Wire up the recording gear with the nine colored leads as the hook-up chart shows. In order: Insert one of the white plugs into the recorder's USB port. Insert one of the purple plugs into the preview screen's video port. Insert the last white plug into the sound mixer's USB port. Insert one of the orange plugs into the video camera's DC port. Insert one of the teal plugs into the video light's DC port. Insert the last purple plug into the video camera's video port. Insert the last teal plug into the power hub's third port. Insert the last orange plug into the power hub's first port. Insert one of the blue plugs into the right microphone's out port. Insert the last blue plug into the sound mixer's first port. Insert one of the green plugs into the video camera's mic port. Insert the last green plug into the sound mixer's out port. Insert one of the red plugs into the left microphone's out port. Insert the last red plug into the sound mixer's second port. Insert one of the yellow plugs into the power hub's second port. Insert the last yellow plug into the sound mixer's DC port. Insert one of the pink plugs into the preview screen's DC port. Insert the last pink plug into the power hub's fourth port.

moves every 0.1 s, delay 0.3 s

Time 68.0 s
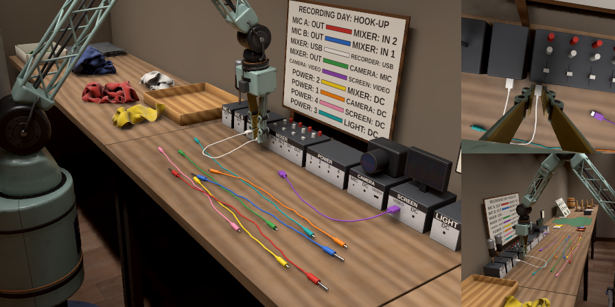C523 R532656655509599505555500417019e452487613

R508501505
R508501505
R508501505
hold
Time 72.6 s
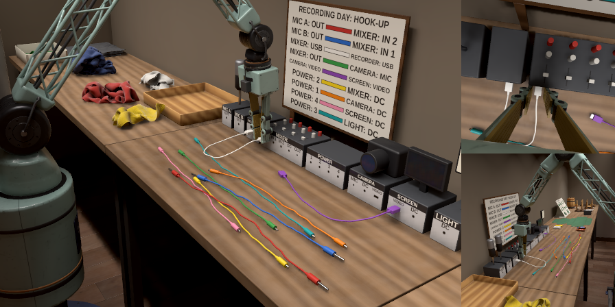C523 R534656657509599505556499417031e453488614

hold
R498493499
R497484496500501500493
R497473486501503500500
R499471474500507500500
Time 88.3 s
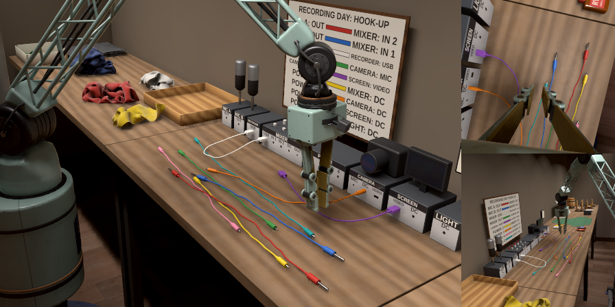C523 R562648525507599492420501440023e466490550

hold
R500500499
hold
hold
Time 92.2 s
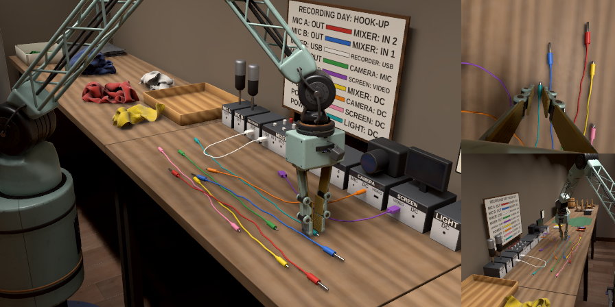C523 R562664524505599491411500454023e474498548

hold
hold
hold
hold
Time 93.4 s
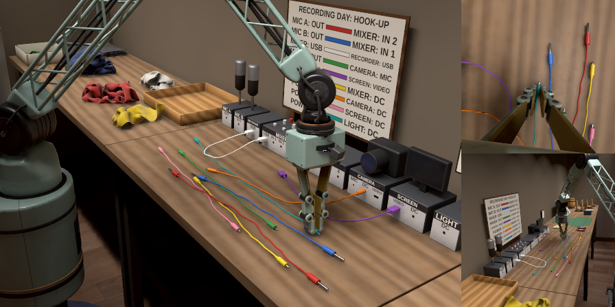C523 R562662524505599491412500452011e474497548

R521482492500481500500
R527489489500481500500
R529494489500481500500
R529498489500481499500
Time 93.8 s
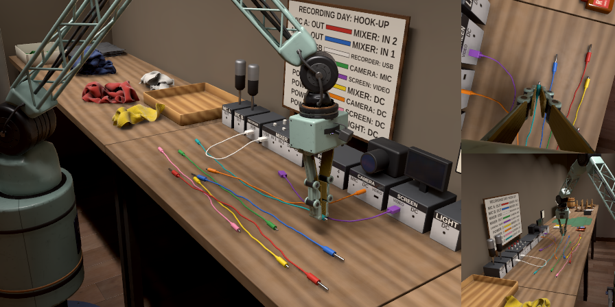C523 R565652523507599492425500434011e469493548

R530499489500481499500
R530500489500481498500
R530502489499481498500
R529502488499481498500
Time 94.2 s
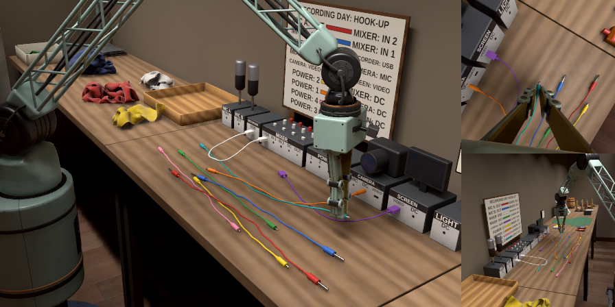C523 R577649518508600495446500416011e474498545

R530502488500481499500
R530502488500480499500
R530502489500480498500
R529502489500481498500
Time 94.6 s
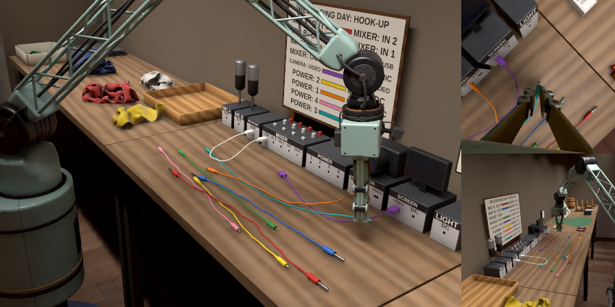C523 R589649513509600497472500404011e481506541

R529502489500481498500
R530502490500481499500
R530502491500481499500
R530504491500481498500
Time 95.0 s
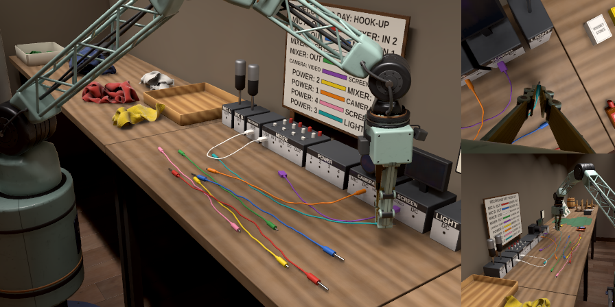C523 R601650509509600500500500400011e489516537

R530505492500481498500
R531506494500482498500
R530508496500482499500
R527510500500484499500
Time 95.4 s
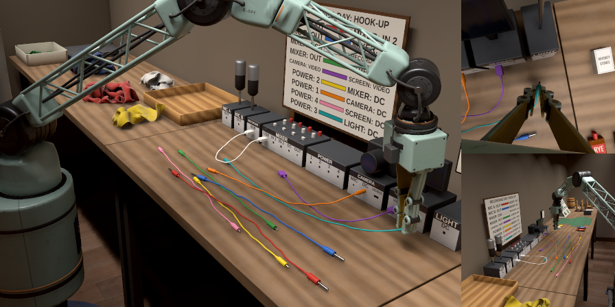C523 R614651505509600503528501404011e497528533

R523510503500487498500
R517509505499492498500
R511507505499496498500
R507504505
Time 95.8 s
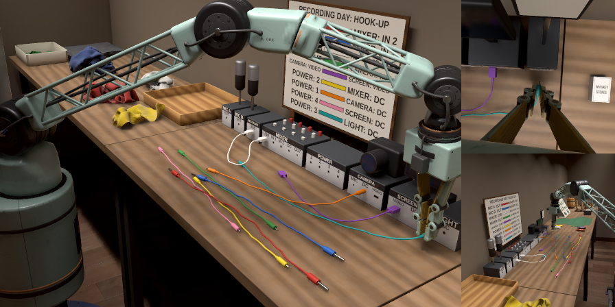C523 R625654504508600506551501414011e507545530

R504501503
hold
hold
hold
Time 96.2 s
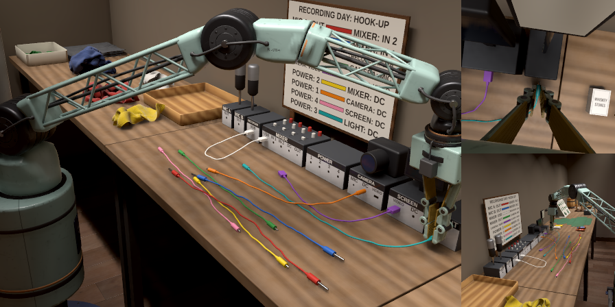C523 R630656506509599506555500417011e510551531

hold
R502500501
R503500502501499501500
R504501503
R504501503
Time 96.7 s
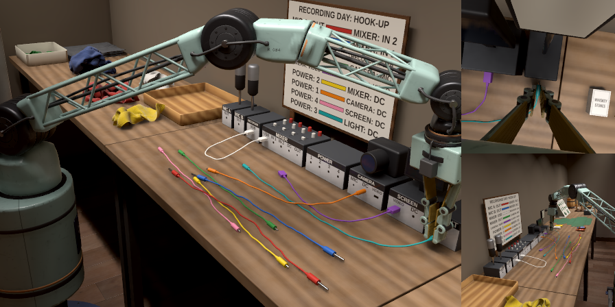C523 R630656506509599506555500417011e510551531

R504500504
R505499503
R505500503
R505500503
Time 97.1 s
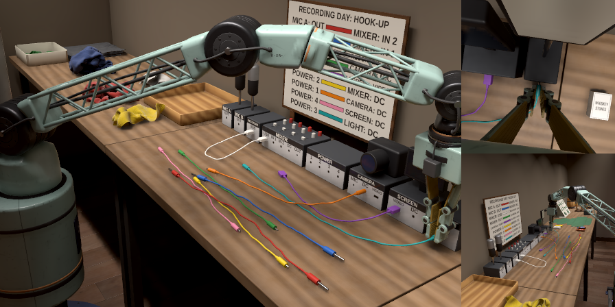C523 R631656507508599507556501417011e512555531

R505501503500500499500
R506501504501500498500
R507501504
R506500504501501498500
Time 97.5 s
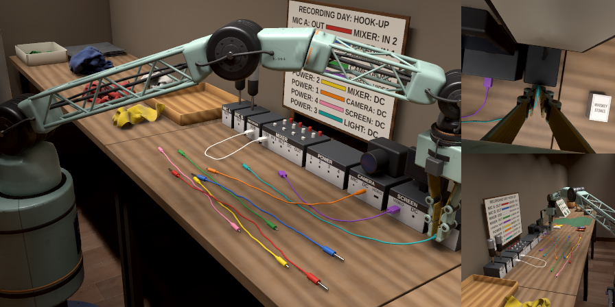C523 R633656508508599506556501417011e513557532

R506500504
hold
hold
R502501500500500499500
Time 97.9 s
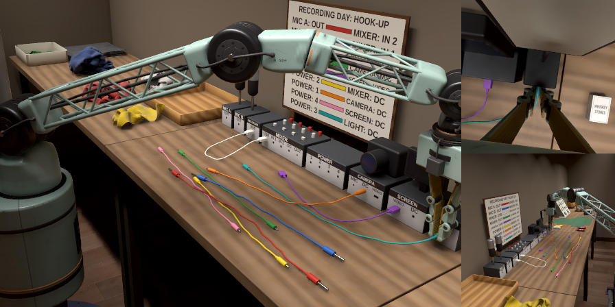C523 R634656508508599507556501417011e513559532

R499501498
R498501498500500500500
hold
hold
R499501500500500500512
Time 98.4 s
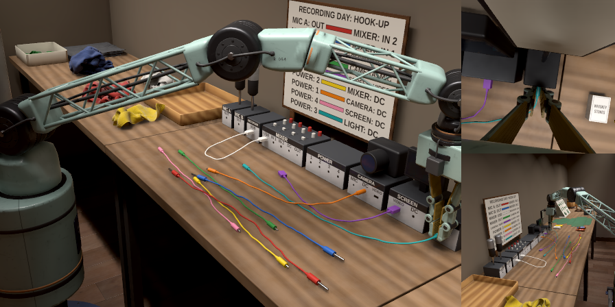C523 R634656508509599506556500417011e513557532

R500501501
hold
hold
hold
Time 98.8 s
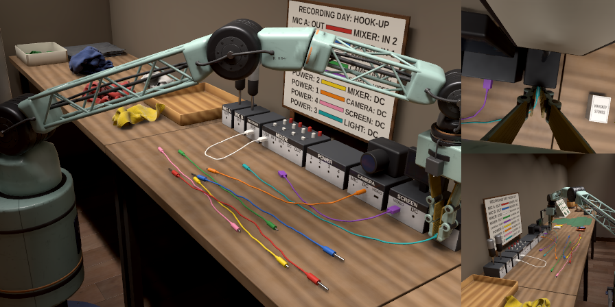C523 R633656508509599506556501417013e513557532

hold
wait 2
R498493498
R495484498500499500509
R487472503500497500500
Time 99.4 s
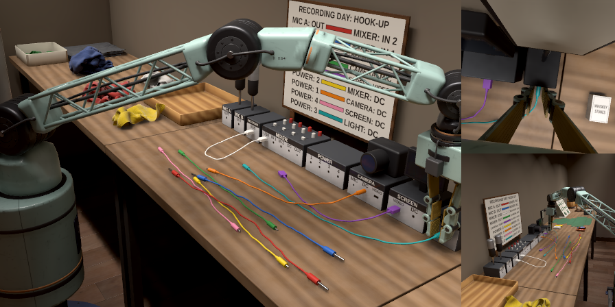C523 R633657508509599506556500417023e513557532

R479468511500494500500
R471476524500490500500
R467489535500486501500
R465500542500484501500
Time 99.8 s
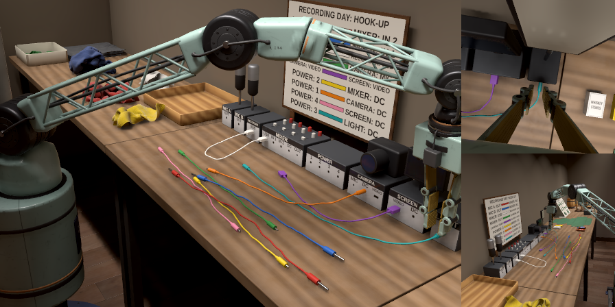C523 R630649509509599507558500419032e510551532

R464500542500484501500
R464500542500485502500
R465501542500485502500
R465501542500484502500
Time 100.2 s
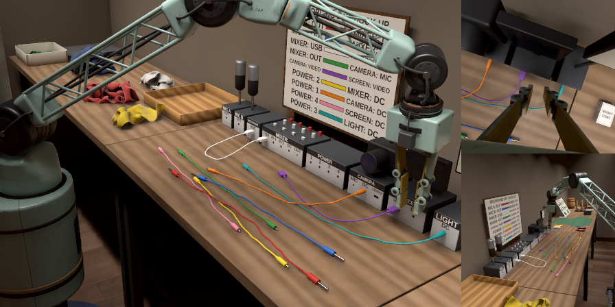C523 R616645523508599508573499432032e500530540

R464500542501484502500
R465501542501485502500
R465502542501485502500
R465501542501484502500
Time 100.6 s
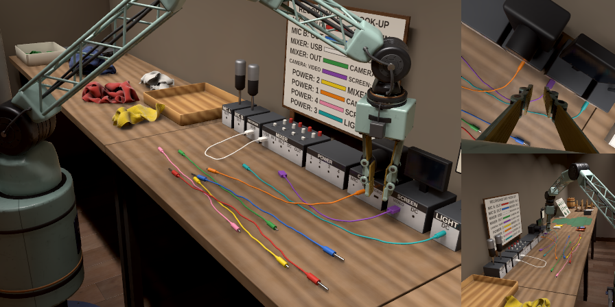C523 R602646541507599508586499450032e491515549

R465501542501484502500
R465501543501484502500
R465501543500485502500
R466502542500485502500
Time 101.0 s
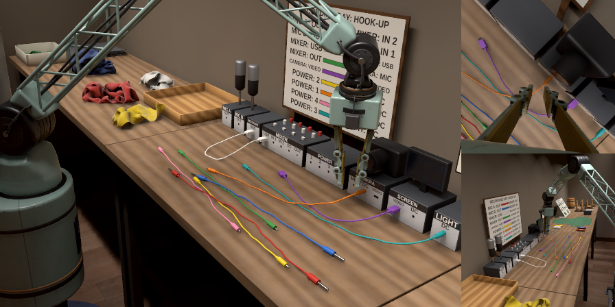C523 R587646558504599510595499470032e483504558

R465501542501485502500
R466501542501484502500
R465501542501484502500
R466501541501485502500
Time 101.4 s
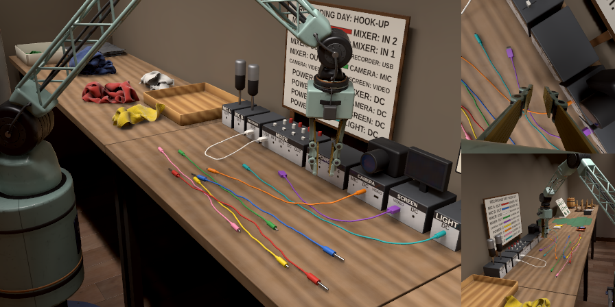C523 R572647576502600509600499491032e475496568

R468501539501486501500
R472501535501488501500
R478501528501490502500
R485501519501494502500
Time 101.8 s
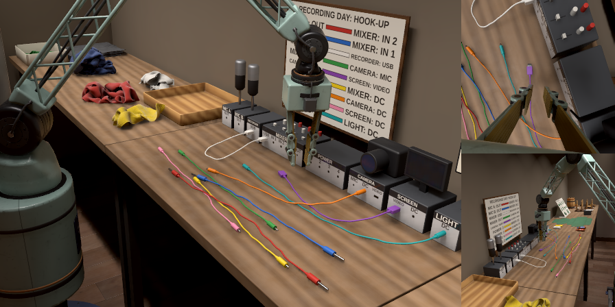C523 R558647593499600509599499514032e467490577

R491501512501497502500
R496500505
R500500501501499501500
hold
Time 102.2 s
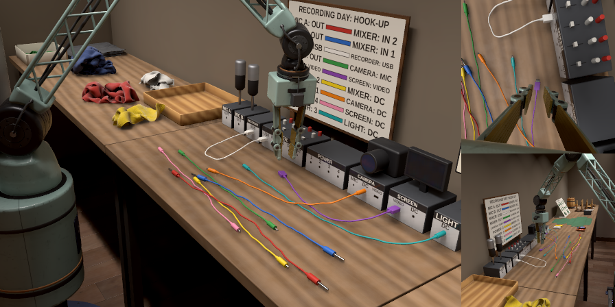C523 R549648603498600509597500526032e463487583

R500500500501500500500
hold
hold
R501505499
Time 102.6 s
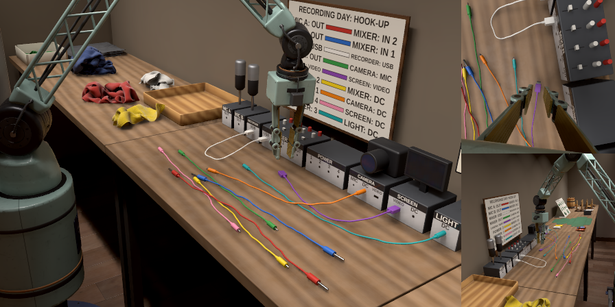C523 R549648604497599509596501527032e463487583

R501512497
R502522496500499500500
R502527496
R502527497
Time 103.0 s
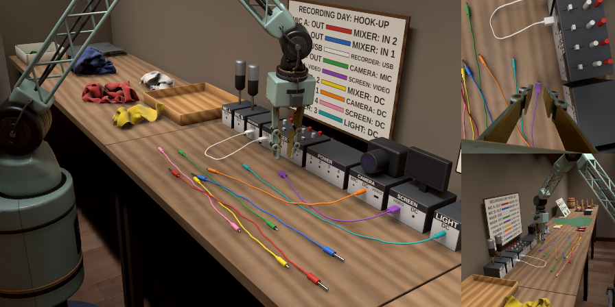C523 R549649604497599510596500527032e463487583

R500522498
R500516499
R500510499
R500504500
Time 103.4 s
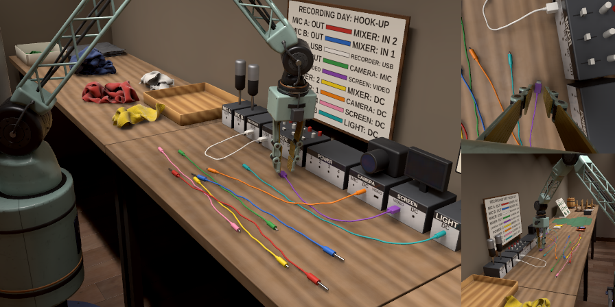C523 R550660602496599510596501527032e469492583

hold
hold
hold
R500500500500500500484
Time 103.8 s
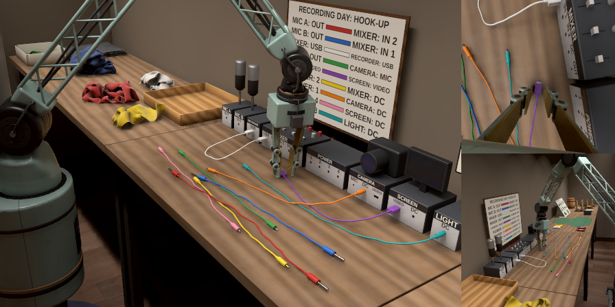C523 R550663602497599510596500527032e471494583

R500501500
hold
hold
hold
hold
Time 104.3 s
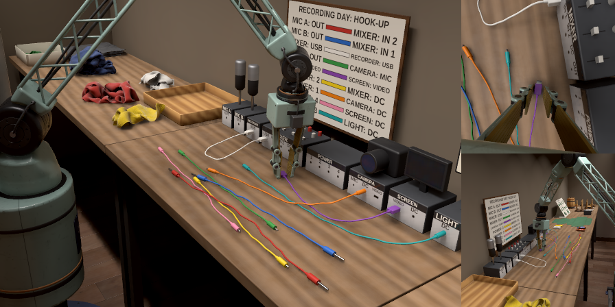C523 R550664602497599510596500527024e471494583

R500500500500500500495
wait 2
R500491500500502500490
R501481499500504500500
R504470494500510500500
R509468488500516500500
R516474478500519501500
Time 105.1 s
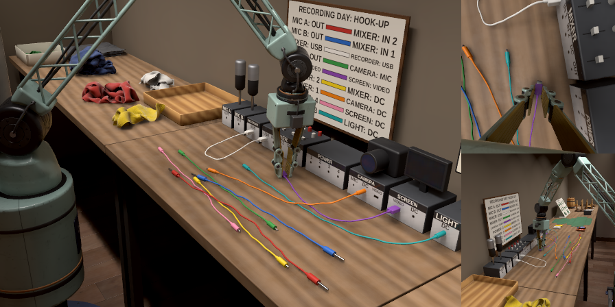C523 R550663602497599510596500527019e471494583

R523484470500519501500
R527494465500519501500
R527498464500519500500
R528501464499520499500
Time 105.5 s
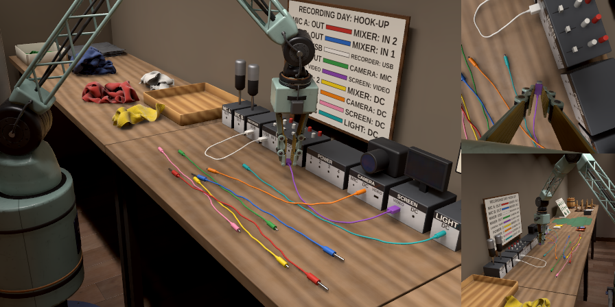C523 R553650598499599510600500507019e465489580

R527502464499520498500
R527503464499519498500
R527501464499519498500
R527502464499520499500
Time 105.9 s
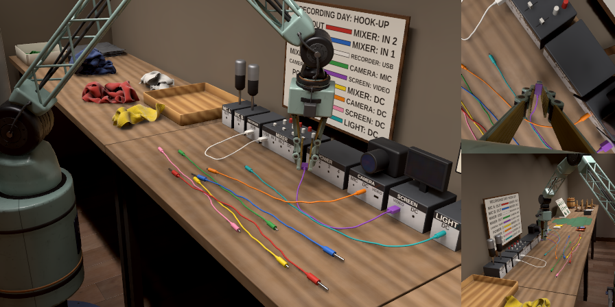C523 R564649583500599511598502479019e470493572

R527502465499520499500
R528502465499519499500
R528504466498519499500
R530505467498519499500
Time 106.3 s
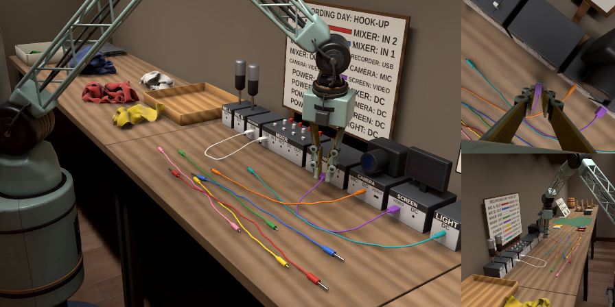C523 R575649568504599511588502452019e476497564

R532507472499519499500
R531511481499517498500
R528513491499513498500
R520511500498508498500
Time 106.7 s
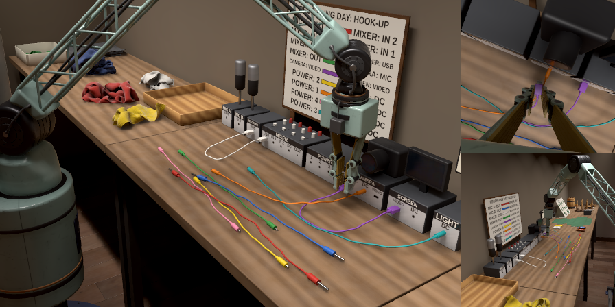C523 R587650554506599508571502430019e482504557

R513508504
R506504505
R504502503500500499500
hold
